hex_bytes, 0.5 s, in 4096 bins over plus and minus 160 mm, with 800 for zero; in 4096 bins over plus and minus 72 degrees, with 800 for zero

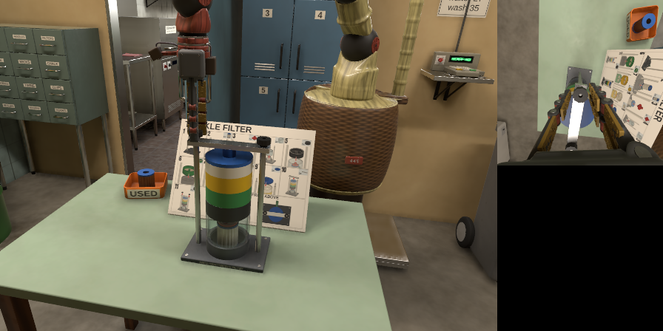R -114 244 765, 0 100 1, -1 -1 100, 40. Camera 572, 1 40 92, 100 -4 0

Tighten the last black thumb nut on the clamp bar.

7FA7FF80280A7F96B3B31
